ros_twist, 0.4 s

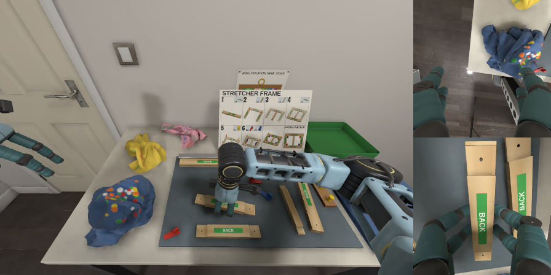R 358 -104 854, -1 0 -100, -94 35 1, 28, tips 18 -22 130, 19 22 131, -19 22 131, -19 -22 131. L 399 372 1082, 0 0 -100, 0 -100 0, 112, tips 19 66 131, 19 -66 131, -19 -66 131, -19 66 131. Base. Camera 136 -11 1358, 74 -11 -66, -14 -99 0

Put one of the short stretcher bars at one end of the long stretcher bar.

right_twist: {linear: {x: 0.052, y: 0.082, z: 0.001}, angular: {x: 0.01, y: -0.01, z: -0.74}}
right_gripper: {position: 0.013}
right_thumb: {thumb_x: 0.000, thumb_y: 0.000, thumb_z: 0.000}
right_index: {index_x: 0.000, index_y: 0.000, index_z: 0.000}
right_middle: {middle_x: 0.000, middle_y: 0.000, middle_z: 0.000}
right_ring: {ring_x: 0.000, ring_y: 0.000, ring_z: 0.000}
left_twist: {linear: {x: 0.000, y: 0.000, z: 0.000}, angular: {x: 0.00, y: 0.00, z: 0.00}}
left_gripper: {position: 0.112}
left_thumb: {thumb_x: 0.000, thumb_y: 0.000, thumb_z: 0.000}
left_index: {index_x: 0.000, index_y: 0.000, index_z: 0.000}
left_middle: {middle_x: 0.000, middle_y: 0.000, middle_z: 0.000}
left_ring: {ring_x: 0.000, ring_y: 0.000, ring_z: 0.000}
cmd_vel: {linear: {x: 0.000, y: 0.000}, angular: {z: 0.000}}
